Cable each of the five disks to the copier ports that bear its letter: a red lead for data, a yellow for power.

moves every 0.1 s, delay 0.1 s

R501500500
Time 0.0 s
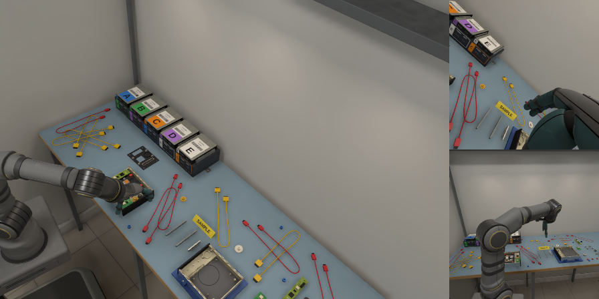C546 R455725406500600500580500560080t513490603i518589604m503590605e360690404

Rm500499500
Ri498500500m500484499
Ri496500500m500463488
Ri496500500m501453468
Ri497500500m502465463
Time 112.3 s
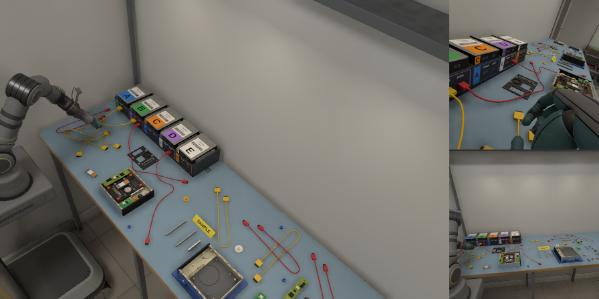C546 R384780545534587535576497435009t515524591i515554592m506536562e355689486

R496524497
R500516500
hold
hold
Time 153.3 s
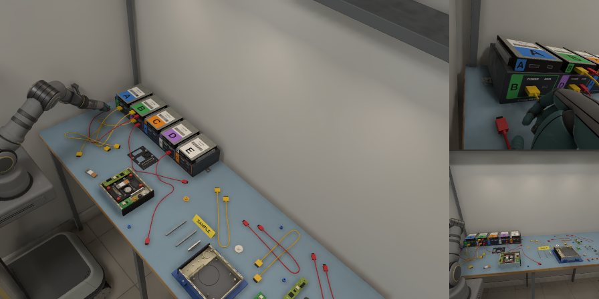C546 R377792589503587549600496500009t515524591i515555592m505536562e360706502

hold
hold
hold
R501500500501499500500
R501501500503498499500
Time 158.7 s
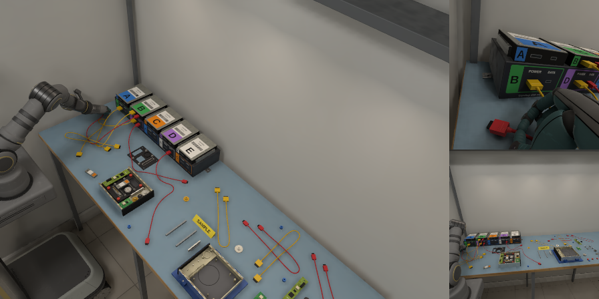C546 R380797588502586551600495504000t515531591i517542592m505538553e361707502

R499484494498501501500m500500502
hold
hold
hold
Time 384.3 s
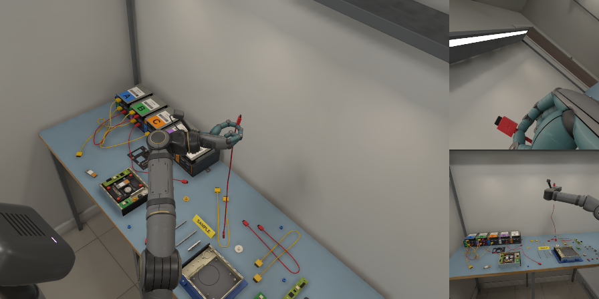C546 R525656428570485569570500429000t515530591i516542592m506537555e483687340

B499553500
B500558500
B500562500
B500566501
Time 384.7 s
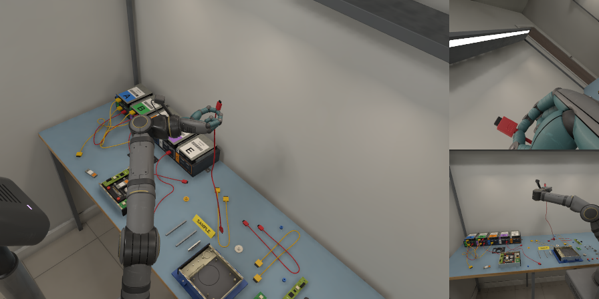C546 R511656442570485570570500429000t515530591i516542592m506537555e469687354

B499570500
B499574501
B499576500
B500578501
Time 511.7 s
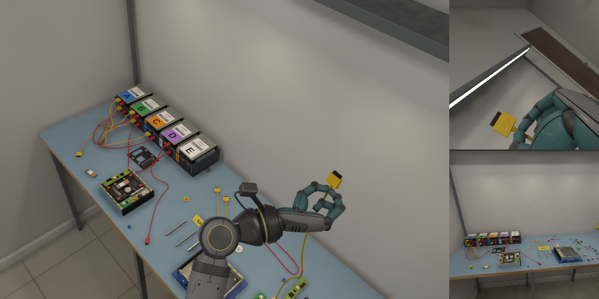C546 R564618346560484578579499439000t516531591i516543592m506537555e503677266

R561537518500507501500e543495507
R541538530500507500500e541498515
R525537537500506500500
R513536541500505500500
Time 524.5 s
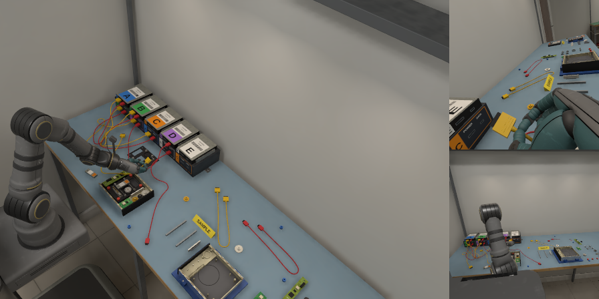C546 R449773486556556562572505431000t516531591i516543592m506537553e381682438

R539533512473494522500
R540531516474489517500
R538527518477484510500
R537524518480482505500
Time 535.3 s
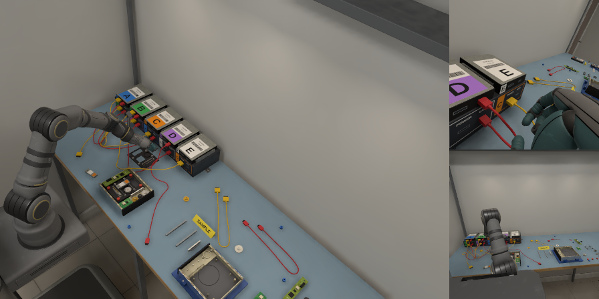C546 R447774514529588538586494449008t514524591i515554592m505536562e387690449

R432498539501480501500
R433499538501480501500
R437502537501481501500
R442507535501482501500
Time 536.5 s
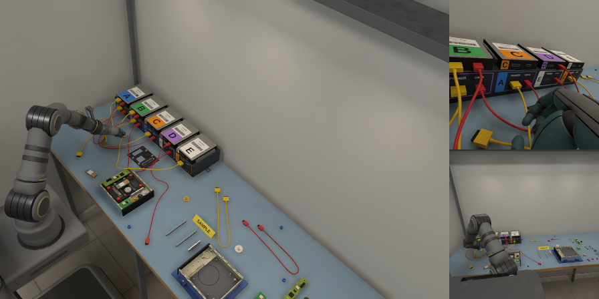C546 R407786540510587548599495487008t514524591i515554592m505536562e378696459

hold
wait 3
R502504503498498501500
R503509508496496501500
R506519516493491501500
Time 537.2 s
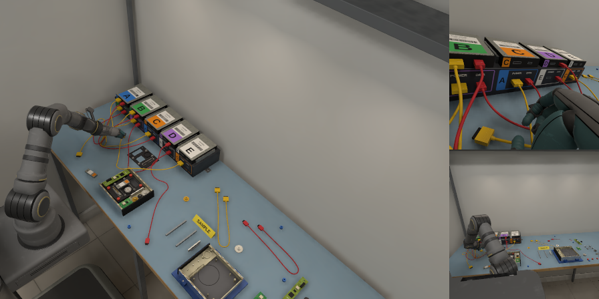C546 R407787540510587547599495487008t514524591i515554592m505536562e378697460

R508526521492488501500
R508529520492489501500e507524516
R506527515494491501500
R504520509
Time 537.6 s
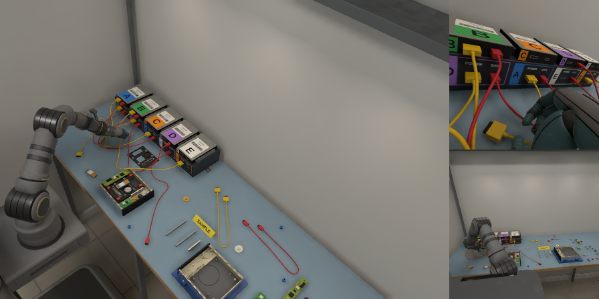C546 R409794545505591541600496497008t514524591i515554592m505536562e381703464

R502514504
hold
hold
hold
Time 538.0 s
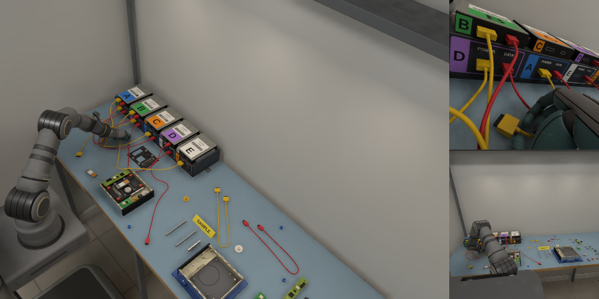C546 R410800547503592538600496502008t514524591i515554592m505536562e381707466

hold
Rt500503500i500497500
Rt500505500i500495500
hold
Ri501495500
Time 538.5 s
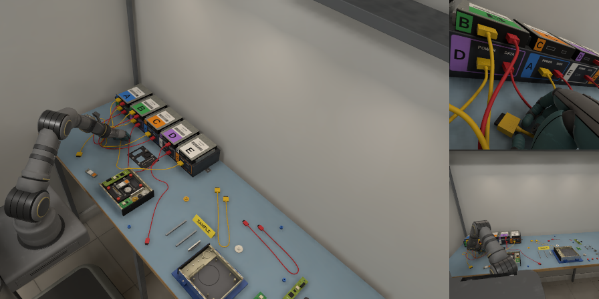C546 R410800547503592539600496502005t514527591i515552592m505536562e381707467

Ri501495500
Rt500502500i501495500
Rt500503500i500495500
Rt500504500i500495499
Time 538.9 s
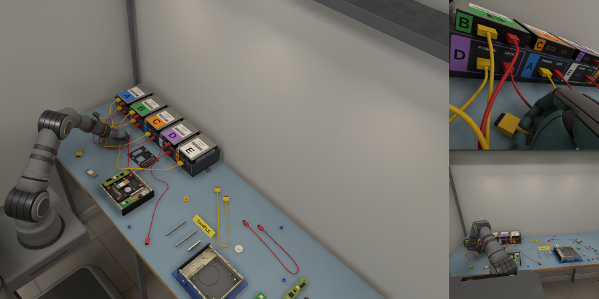C546 R410800547503592539600496502000t515530591i516546592m505536562e381707467

Rt500504500i500495499
R502497500t500505499i501495498
R503493500t500505499i501495498
R505487500t501503498i501496497
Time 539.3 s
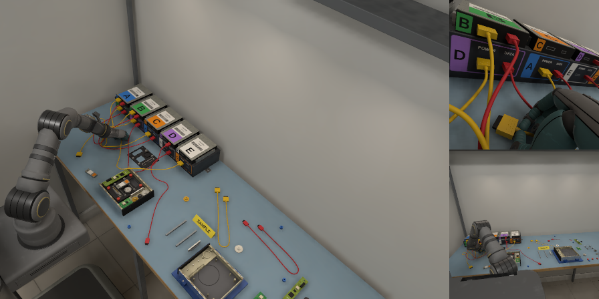C546 R409800547503592539600496502000t514532591i516544593m505536562e381707467

R507482500t501506496i502493495m500500498
R507481500t501509494i502490493m500500497
R506483500
Rt499508496i498492495m500500497
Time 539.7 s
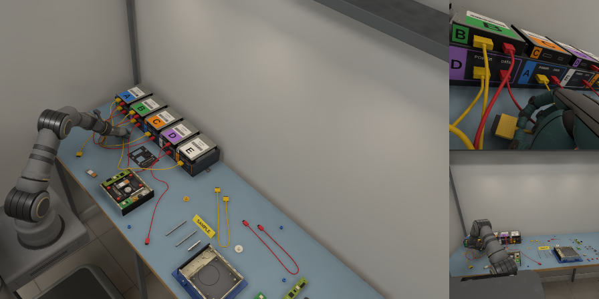C546 R411796548503592539600496502000t516532591i519543592m505536561e382705465

R503494500t500505498i500494497
Ri500495497m500500497
hold
Rm500500498
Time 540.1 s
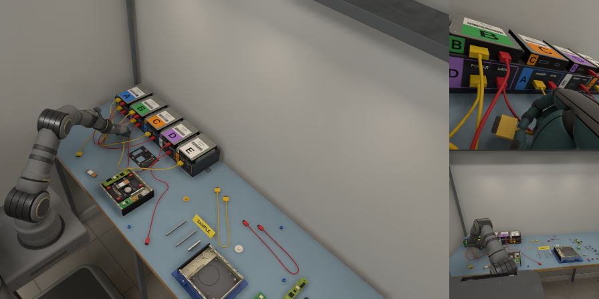C546 R412793548503592539600496502000t515532591i516543592m505536557e383704464

Rm500501498
hold
hold
R501495498
R502490496m500500499
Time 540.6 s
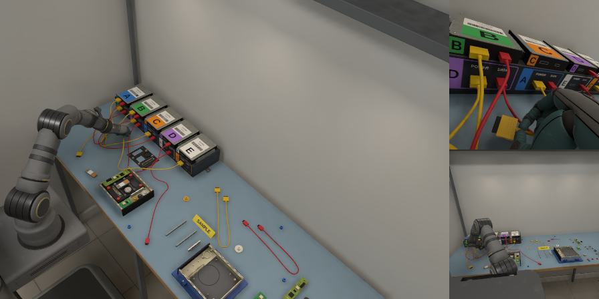C546 R412793548503592539600496502000t515532591i516543592m505537555e383704464

R504482491500502500500i501494496
R506476487500505501500
R507473483501509501500t501506497
R508474481501512502500m500501499
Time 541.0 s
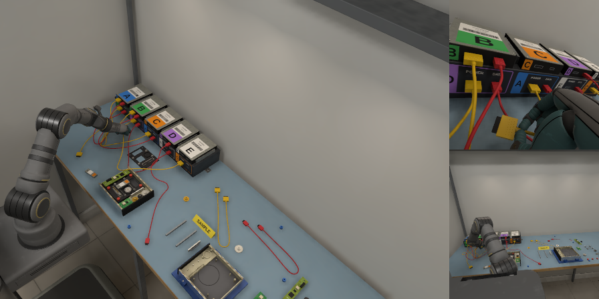C546 R413789546503592539600496501000t515532591i516543592m505537554e383701462

R507480483501512501500
R506487487501510501500
R504493492500507501500i502493496
hold
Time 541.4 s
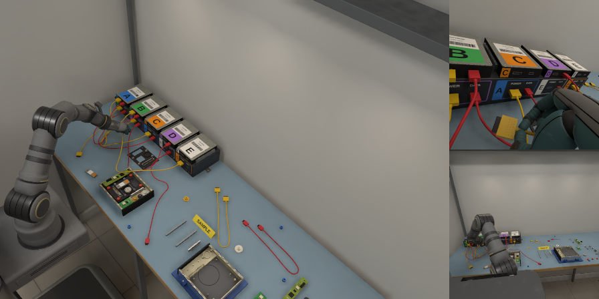C546 R415782541506592539599498489000t515532591i516543592m505538553e383697458

Rt501507496
Rt499506497i498494496
Rt499505497i498496497
Ri499495497m500499501
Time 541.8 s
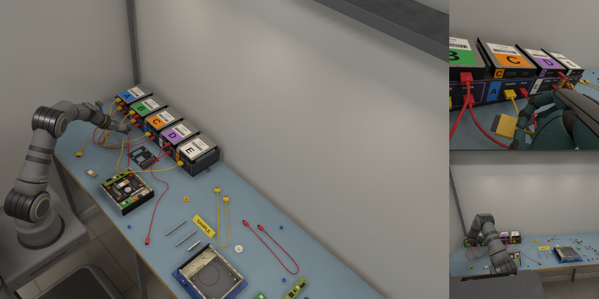C546 R415781540507592539599498486000t516532591i518543592m505538553e383696458

hold
hold
Rm500500501
R501500498 B500501500
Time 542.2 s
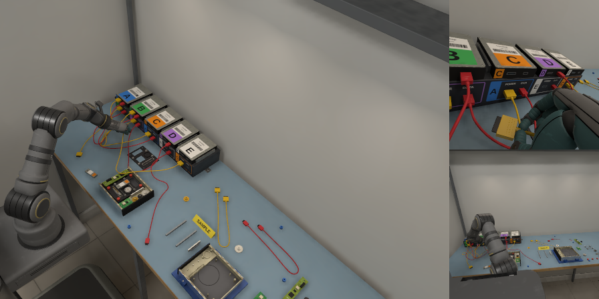C546 R415782540507592539599498486000t515532591i516543592m505537554e383696458

R503500497 B500503500
R504499495 B501505500
R506499494i501494496m500500499 B501507500
R508499492t500506497 B501509500
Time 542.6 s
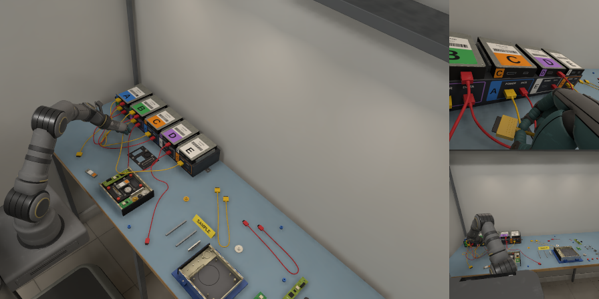C546 R415782540507592539599498486000t515532591i516543592m505537554e382696458

R509500490 B501511500
R510499488t501506497 B501512500
R512500486 B501513500
R514499485 B501514500
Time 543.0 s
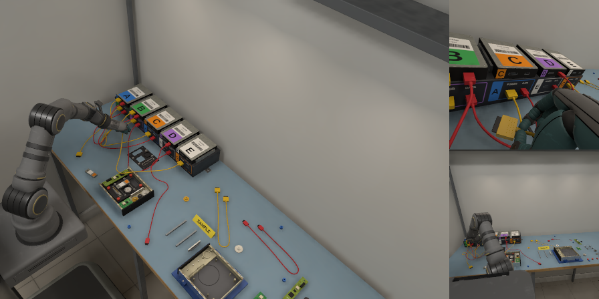C546 R415782541507592539599498486000t515532591i516543592m505537553e380695460

R514499484t501507497 B501516500
R515500483i502493496 B501517500
R515500483 B502517500
R516500482 B502517500
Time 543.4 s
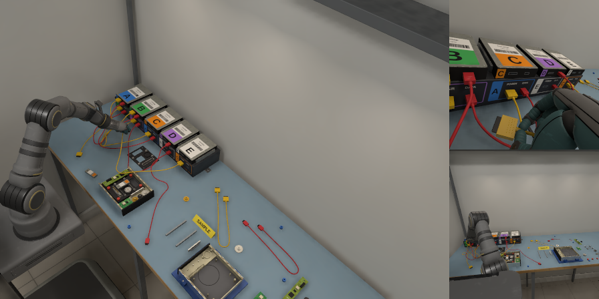C546 R414782541507592539599498486000t515532591i516543592m505537553e377693462

R517500482t501507496m500501499 B502518500
R517499481 B501518500
R515499482 B501517500
R515499483t501508496 B501516500
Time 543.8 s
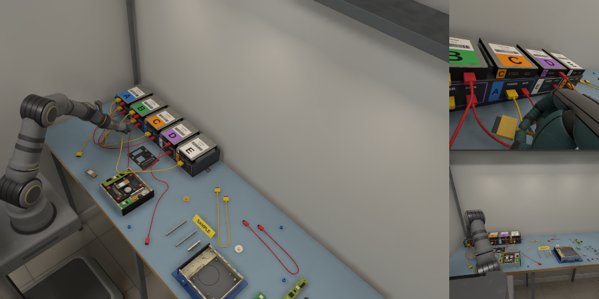C546 R414782541507592539599498486000t515532591i516543592m505538553e373690464

R515499483i502492495 B502516500
R514500485 B502515500
R513500485 B501514500
R512500486 B501512500
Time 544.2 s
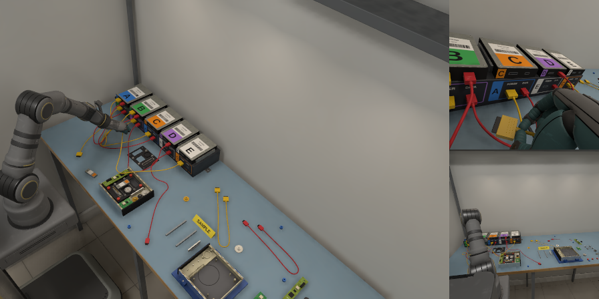C546 R414781541507592539599498486000t515532591i516543592m505538552e370689467

R511500487 B501510500
R509499490t501509496 B501508500
R508500492 B500507500
R506499494t501509495 B500505500
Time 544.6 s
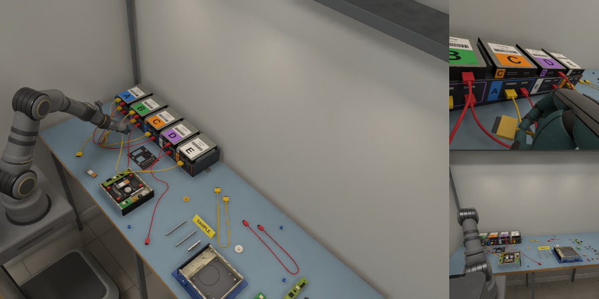C546 R415782541507592539599498486000t515532591i516543592m505538552e368687468

B500503500
Rt501507497i502493496
R502500498t500504498i501495497
Rm500499501
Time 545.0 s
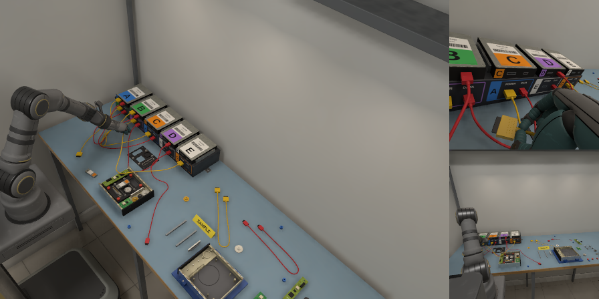C546 R415781540507592539599498486000t515532591i516543592m505538552e367687468

Rm500499502
hold
Rt500505498
hold
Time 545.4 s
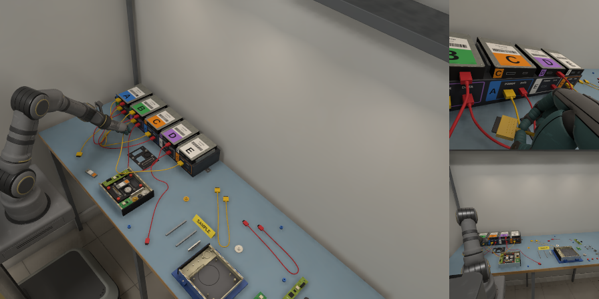C546 R415782540507592539599498486000t515532591i516543592m505537554e367687468

hold
R501499497500503500500t500506497
R503499494501506501500i501494496m500500499
R505497488502513501500
R507496483502520502500t501506497
R509495476503528502500m500501499
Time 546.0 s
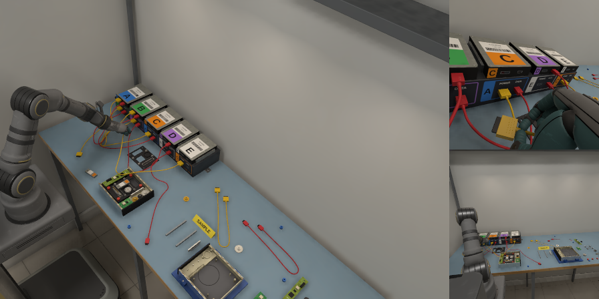C546 R416781538509591539598499479000t515532591i516543592m505537553e367687468

R511494473504533502500
R513494474504534502500
R514494478504533501500t501507497
R516497489503528501500i502493496
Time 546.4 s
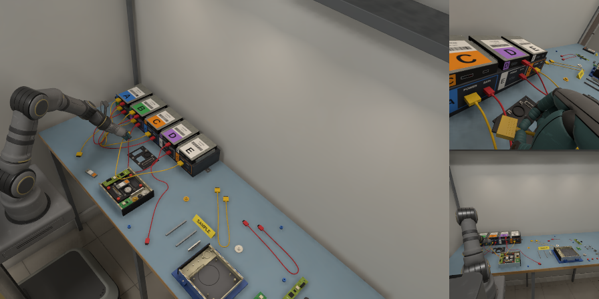C546 R419779531520590538586503449000t515532591i516543592m505538553e367687468

R517499500503522500500
R520501514502514500500t501507496
R521502524501508500500
R522503530
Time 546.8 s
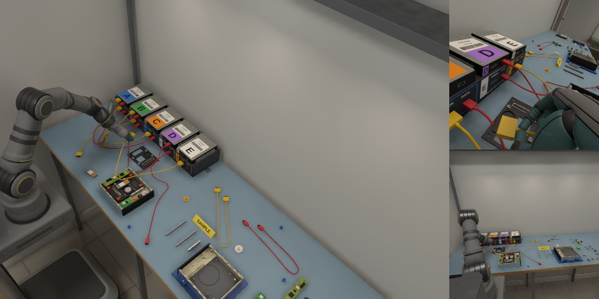C546 R425779531528589535572505431000t515532591i516543592m505538553e369690471

R521504531t501508496i502492495
R518503525t501509495i502491494
R514501518
R508500510
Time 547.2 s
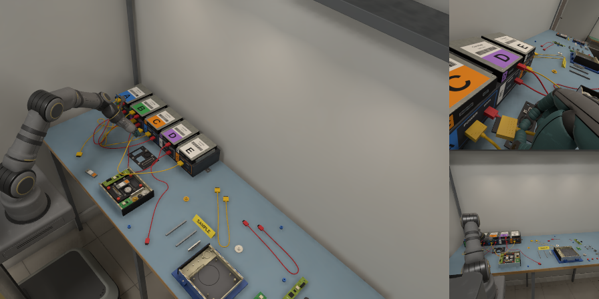C546 R431780539529589534570505429000t515532591i516543592m505538552e373697477

hold
hold
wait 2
R502500501
R504500503
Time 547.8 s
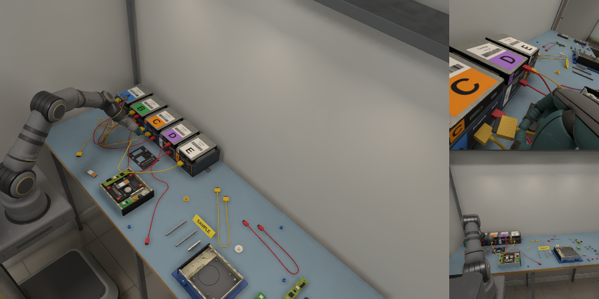C546 R432780541529589535571505429000t515532591i516543592m505538552e374699479

R507500507
R509500510t501508496i502492495
R509500510t500505497i501495497
R508500508t500505498m500499501
